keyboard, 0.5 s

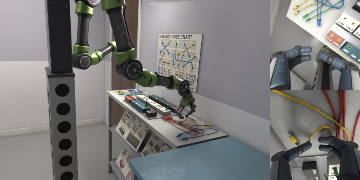R 316 465 1205, -6 99 15, -93 0 -38, 16, tips 0 -17 129, 12 16 130, -12 16 131. L -92 272 1562, -12 95 28, 77 27 -57, 16, tips 0 17 129, 12 -16 131, -12 -16 131. Base. Camera 1334, 1 24 97, 100 -3 0

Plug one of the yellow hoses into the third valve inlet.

R> r36 q1
